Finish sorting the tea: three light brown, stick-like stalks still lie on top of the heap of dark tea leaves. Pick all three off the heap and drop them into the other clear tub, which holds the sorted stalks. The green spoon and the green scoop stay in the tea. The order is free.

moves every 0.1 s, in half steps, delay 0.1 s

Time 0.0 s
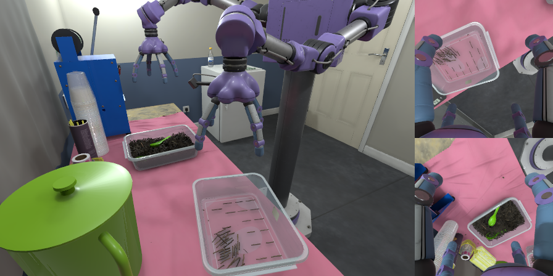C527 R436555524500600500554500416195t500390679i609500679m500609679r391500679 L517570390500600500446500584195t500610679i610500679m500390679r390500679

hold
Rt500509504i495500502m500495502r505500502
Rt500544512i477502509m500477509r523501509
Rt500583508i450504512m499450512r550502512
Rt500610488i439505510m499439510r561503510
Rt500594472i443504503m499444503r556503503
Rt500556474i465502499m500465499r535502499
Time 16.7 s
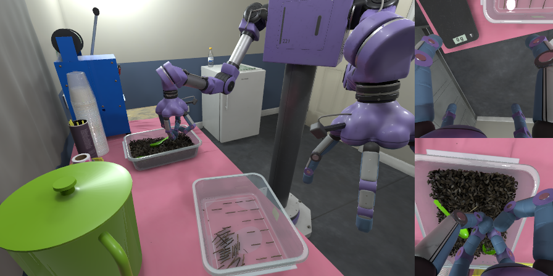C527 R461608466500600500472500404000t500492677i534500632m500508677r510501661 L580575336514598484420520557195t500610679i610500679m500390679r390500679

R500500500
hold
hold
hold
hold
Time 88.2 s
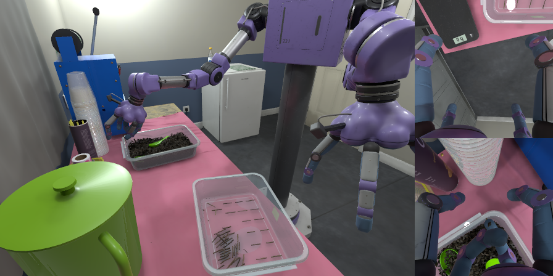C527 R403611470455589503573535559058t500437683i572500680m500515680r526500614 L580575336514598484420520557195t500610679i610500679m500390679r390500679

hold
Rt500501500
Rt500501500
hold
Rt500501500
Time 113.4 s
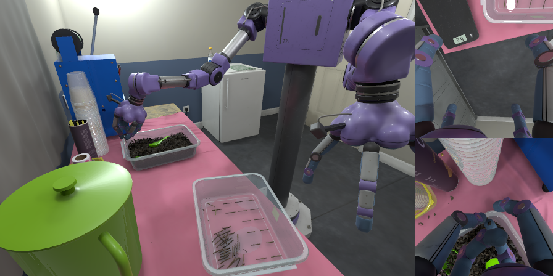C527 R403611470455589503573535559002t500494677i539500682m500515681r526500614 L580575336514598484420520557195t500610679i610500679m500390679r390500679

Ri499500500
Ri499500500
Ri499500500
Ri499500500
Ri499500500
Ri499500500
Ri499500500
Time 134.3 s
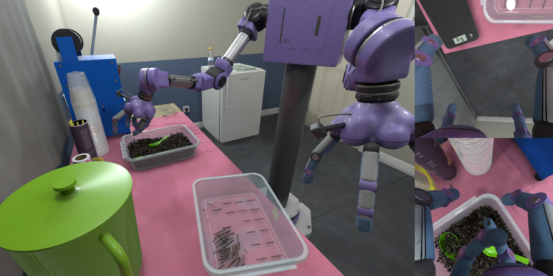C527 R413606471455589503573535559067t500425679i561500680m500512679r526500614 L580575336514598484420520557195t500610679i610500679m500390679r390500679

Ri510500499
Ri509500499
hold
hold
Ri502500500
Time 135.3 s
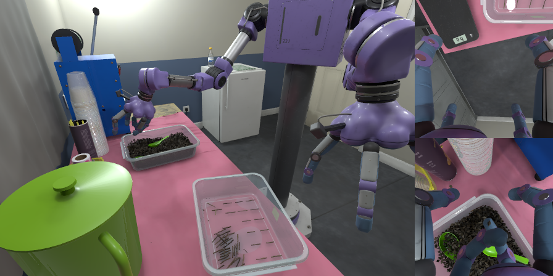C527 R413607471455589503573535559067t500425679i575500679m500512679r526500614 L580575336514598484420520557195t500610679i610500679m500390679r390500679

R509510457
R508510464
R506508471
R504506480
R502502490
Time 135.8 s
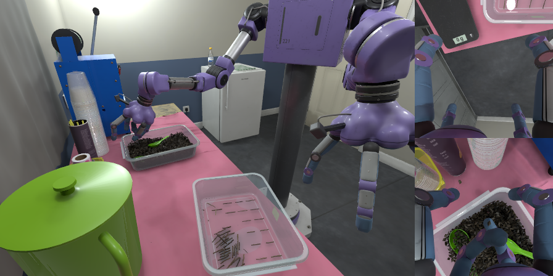C527 R415609461455589503573535559067t500425679i575500679m500512679r526500614 L580575336514598484420520557195t500610679i610500679m500390679r390500679

hold
hold
hold
hold
hold
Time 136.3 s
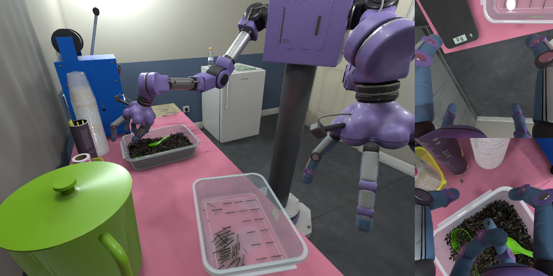C527 R415609461455589503573535559067t500425679i575500679m500512679r526500614 L580575336514598484420520557195t500610679i610500679m500390679r390500679

hold
hold
hold
hold
hold
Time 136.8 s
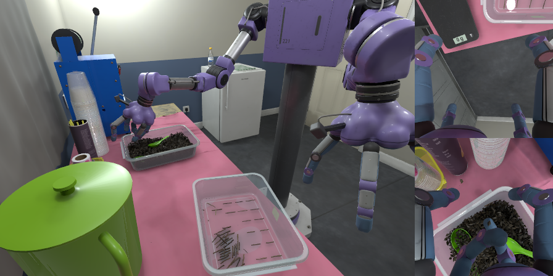C527 R415609461455589503573535559067t500425679i575500679m500512679r526500614 L580575336514598484420520557195t500610679i610500679m500390679r390500679

hold
Rt500486500i512500500m500506501
Ri509500500
Rt500487499i508500500m500505500
Rt500494500i506500501
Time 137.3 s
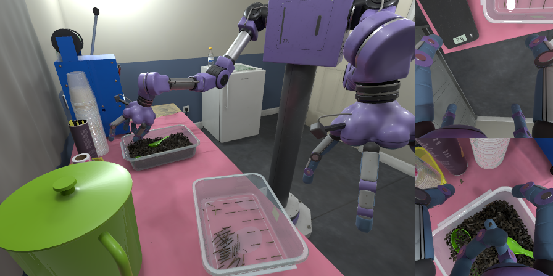C527 R415609461455589503573535559084t500413679i583500679m500516680r526500614 L580575336514598484420520557195t500610679i610500679m500390679r390500679

hold
Rt500499500i505500501
Ri505500500
Ri505500500
Ri505500500
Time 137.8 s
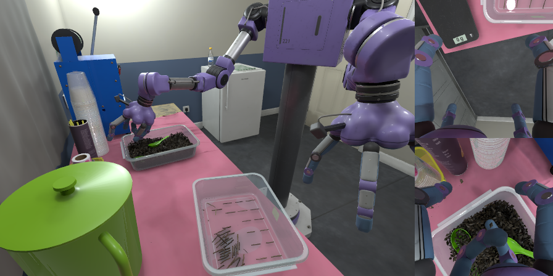C527 R415609461455589503573535559088t500410679i590500680m500518679r526500614 L580575336514598484420520557195t500610679i610500679m500390679r390500679

Ri505500500
Ri504500500
Ri504500500
Ri504500500
R497502500i504500500
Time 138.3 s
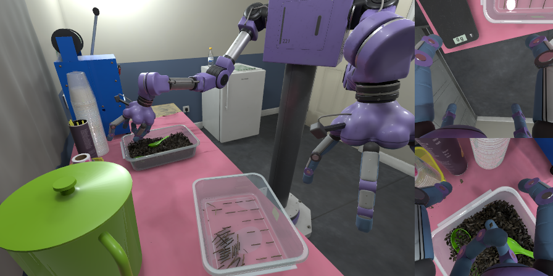C527 R415609461455589503573535559088t500410679i597500680m500518679r526500614 L580575336514598484420520557195t500610679i610500679m500390679r390500679

R488508505i504500500
R480516510i504500500
R475520511i505500500
R478518509i505500499
R484512506i505500499
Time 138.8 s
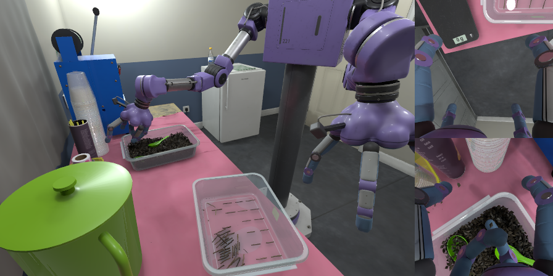C527 R411612463455589503573534559088t500410679i604500680m500518679r526500614 L580575336514598484420520557195t500610679i610500679m500390679r390500679

R491506505i505500499
hold
hold
hold
hold
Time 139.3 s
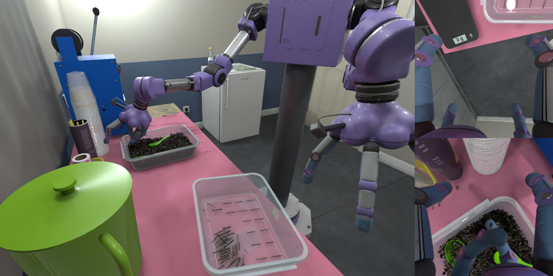C527 R409614463455589503573535559088t500410679i610500679m500518679r526500614 L580575336514598484420520557195t500610679i610500679m500390679r390500679

R499514499t500499500
R497528497
R497536497
R499536499t500499500
R499532499
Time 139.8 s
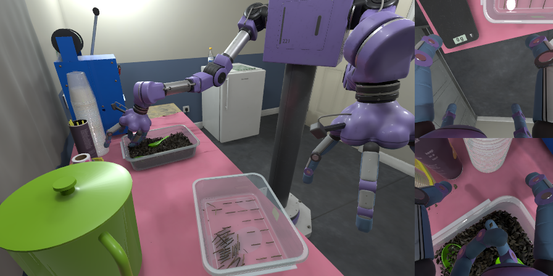C527 R409619463455589503573535559089t500409679i610500679m500517679r526500614 L580575336514598484420520557195t500610679i610500679m500390679r390500679

R497522497t500499500
R493510495t500499500
R492504497
R492500497t500499500
hold
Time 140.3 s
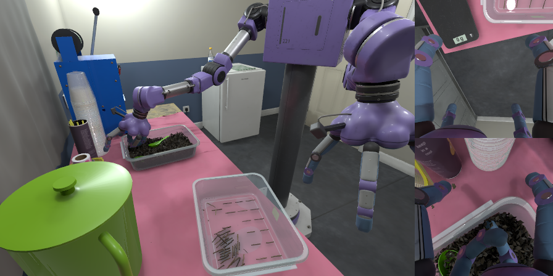C527 R407623462455589503573535559090t500408679i610500679m500517679r526500614 L580575336514598484420520557195t500610679i610500679m500390679r390500679

Rt500499500
hold
Rt500499500m499499500
hold
Rm499500500
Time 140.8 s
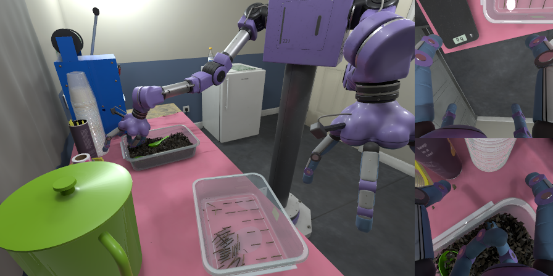C527 R407623462455589503573535559091t500407679i610500679m500517679r526500614 L580575336514598484420520557195t500610679i610500679m500390679r390500679

hold
R499498501
R497496503m500501500
R497494503
R498494504
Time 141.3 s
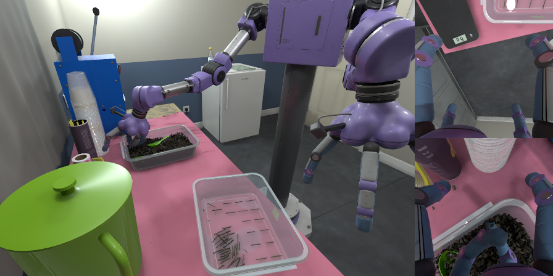C527 R407622462455589503573535559091t500407679i610500679m499517679r526500614 L580575336514598484420520557195t500610679i610500679m500390679r390500679

R498496504
hold
hold
hold
Rm501499500
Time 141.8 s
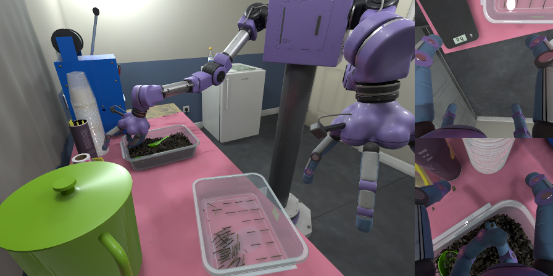C527 R407622463455589503573535559091t500407679i610500679m499517679r526500614 L580575336514598484420520557195t500610679i610500679m500390679r390500679

hold
hold
Rm500499500
hold
Rm500499500
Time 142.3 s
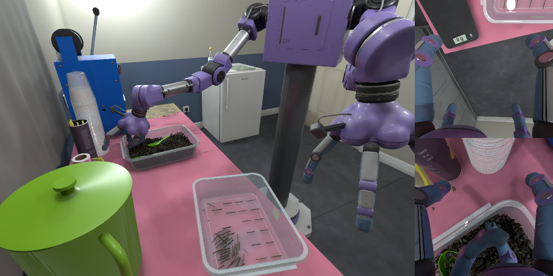C527 R407622463455589503573535559091t500407679i610500679m500517679r526500614 L580575336514598484420520557195t500610679i610500679m500390679r390500679

hold
hold
hold
hold
R499500499
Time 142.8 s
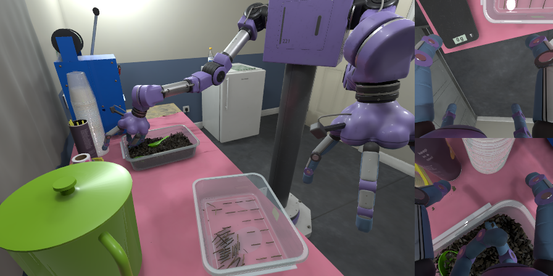C527 R407622463455589503573535559090t500407679i610500679m500517679r526500614 L580575336514598484420520557195t500610679i610500679m500390679r390500679

hold
R497496500m501499500
R497492503
R496490504
R497492505
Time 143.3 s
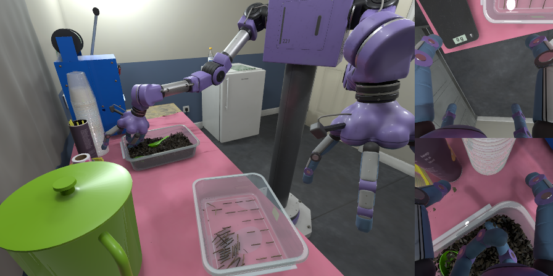C527 R406620463455589503573535559090t500407679i610500679m500516679r526500614 L580575336514598484420520557195t500610679i610500679m500390679r390500679

R496494504
hold
hold
hold
R500498503
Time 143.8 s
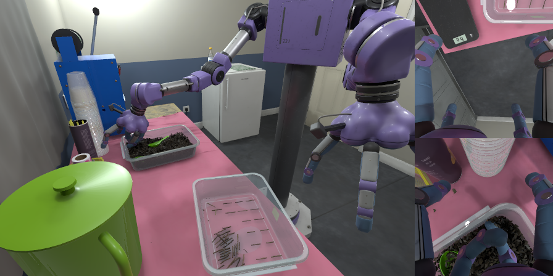C527 R405620464455589503573535559090t500407679i610500679m500516679r526500614 L580575336514598484420520557195t500610679i610500679m500390679r390500679

R497494505
R495494510
R497494508
R498496507
R498496507
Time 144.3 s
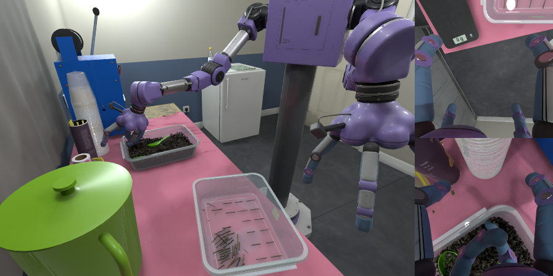C527 R405618465455589503573535559090t500407679i610500679m501516679r526500614 L580575336514598484420520557195t500610679i610500679m500390679r390500679

R498498507
R498498507
R497498505
R497498505
hold
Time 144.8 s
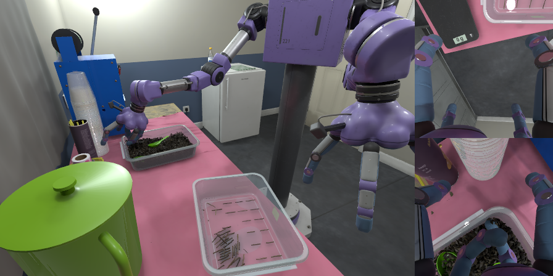C527 R404618467455589503573535559090t500407679i610500679m501516679r526500614 L580575336514598484420520557195t500610679i610500679m500390679r390500679

hold
hold
R503502503
R503502506
R502506509
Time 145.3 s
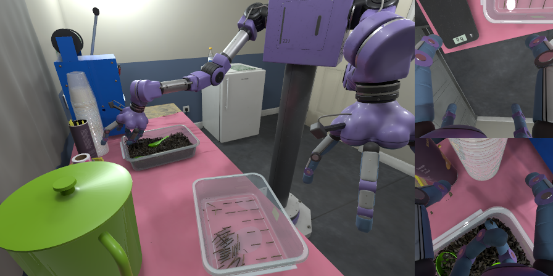C527 R404618468455589503573535559090t500407679i610500679m501516679r526500614 L580575336514598484420520557195t500610679i610500679m500390679r390500679

R501508507
R501512504
R500512503
R500510500
hold
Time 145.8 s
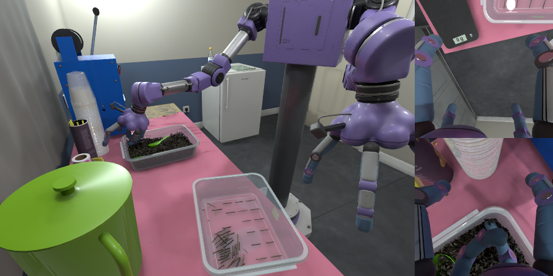C527 R405620469455589503573535559089t500407679i610500679m501515679r526500614 L580575336514598484420520557195t500610679i610500679m500390679r390500679

hold
hold
hold
hold
hold
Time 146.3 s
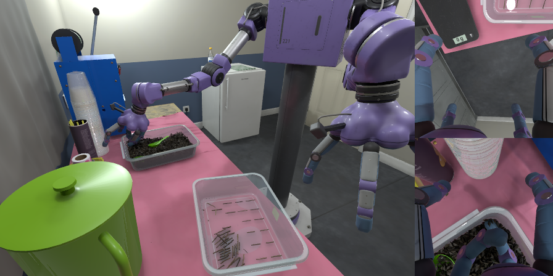C527 R405620469455589503573535559089t500407679i610500679m501515679r526500614 L580575336514598484420520557195t500610679i610500679m500390679r390500679

hold
hold
hold
hold
hold
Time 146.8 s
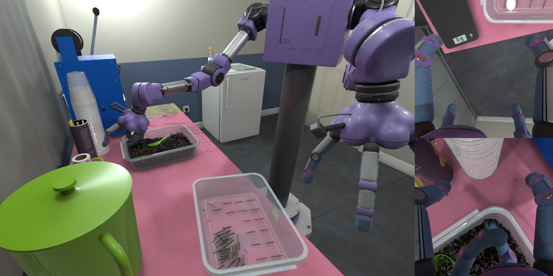C527 R405620469455589503573535559089t500407679i610500679m501515679r526500614 L580575336514598484420520557195t500610679i610500679m500390679r390500679

hold
hold
hold
hold
hold
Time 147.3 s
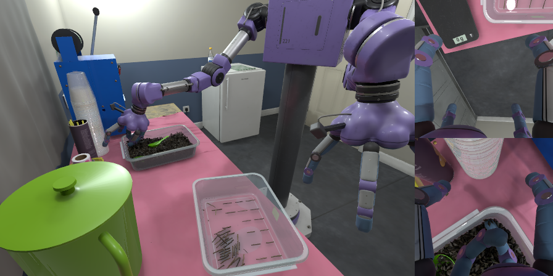C527 R405620469455589503573535559089t500407679i610500679m501515679r526500614 L580575336514598484420520557195t500610679i610500679m500390679r390500679

hold
hold
hold
hold
hold
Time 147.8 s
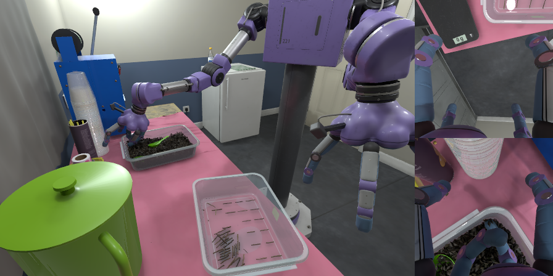C527 R405620469455589503573535559089t500407679i610500679m501515679r526500614 L580575336514598484420520557195t500610679i610500679m500390679r390500679

hold
hold
hold
hold
hold
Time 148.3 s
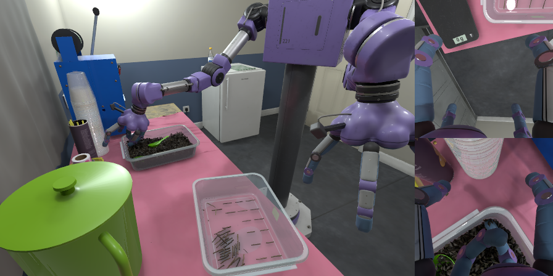C527 R405620469455589503573535559089t500407679i610500679m501515679r526500614 L580575336514598484420520557195t500610679i610500679m500390679r390500679

hold
R503500497
hold
R502500496
R499500496
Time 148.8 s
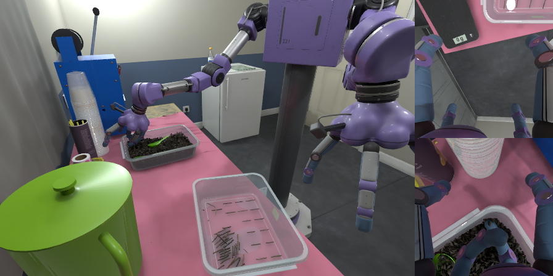C527 R405620468455589503573535559089t500407679i610500679m501515679r526500614 L580575336514598484420520557195t500610679i610500679m500390679r390500679

R497500497
hold
hold
hold
R500502500
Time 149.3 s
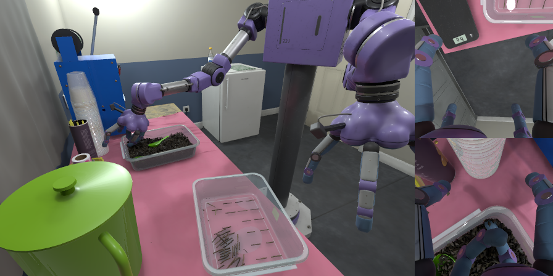C527 R405620468455589503573535559089t500407679i610500679m501515679r526500614 L580575336514598484420520557195t500610679i610500679m500390679r390500679

hold
hold
R499500499
R500500497
R502500496
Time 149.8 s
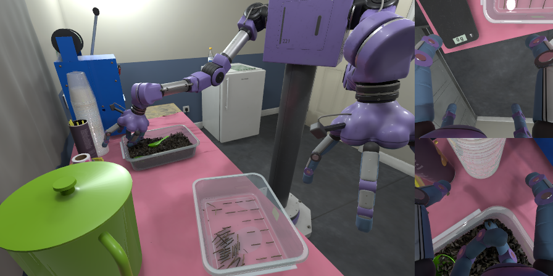C527 R405621468455589503573535559089t500407679i610500679m501516679r526500614 L580575336514598484420520557195t500610679i610500679m500390679r390500679

hold
Rm500499500
hold
hold
hold
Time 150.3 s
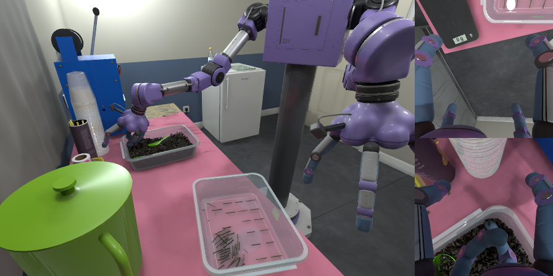C527 R405621467455589503573535559089t500407679i610500679m501515679r526500614 L580575336514598484420520557195t500610679i610500679m500390679r390500679

R500500497
Rm501499500
R502500496
R502500496m500499500
hold
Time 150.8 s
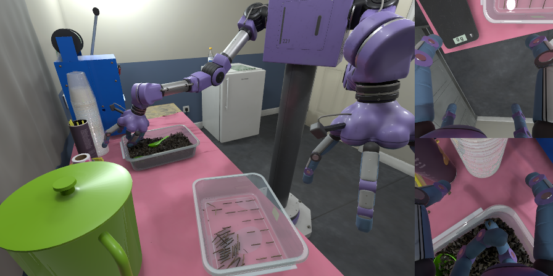C527 R405621467455589503573535559089t500407679i610500679m502516680r526500614 L580575336514598484420520557195t500610679i610500679m500390679r390500679

hold
hold
R500498497
R500494497
R499490496
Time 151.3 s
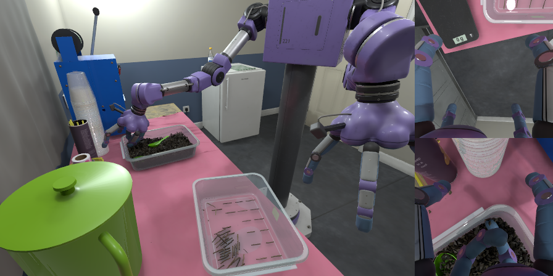C527 R405620466455589503573535559090t500407679i610500679m502516680r526500614 L580575336514598484420520557195t500610679i610500679m500390679r390500679

R499490496
R499490496
R499490496
hold
Rm500499500
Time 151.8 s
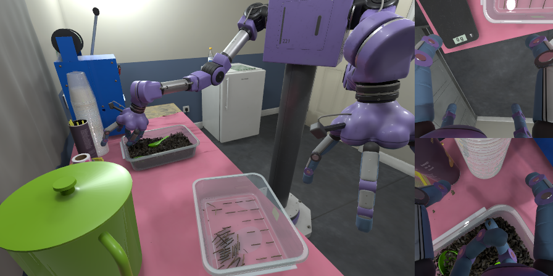C527 R405618465455589503573535559090t500407679i610500679m501516680r526500614 L580575336514598484420520557195t500610679i610500679m500390679r390500679

hold
hold
R500498497
R502496496
R500494494
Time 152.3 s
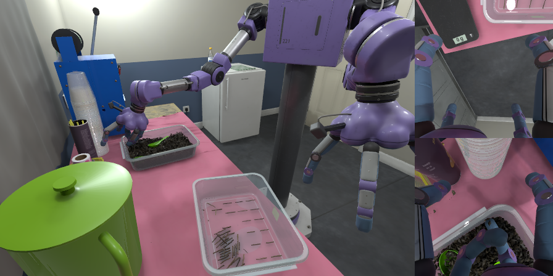C527 R405617465455589503573535559090t500407679i610500679m502516680r526500614 L580575336514598484420520557195t500610679i610500679m500390679r390500679

R500490494
R499488493
R500490494
R500494497
hold
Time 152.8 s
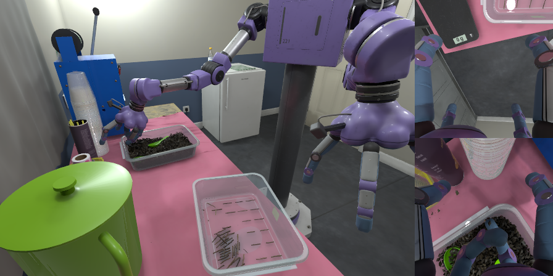C527 R405615464455589503573535559090t500407679i610500679m502516680r526500614 L580575336514598484420520557195t500610679i610500679m500390679r390500679

hold
hold
hold
R499500499
R500500497
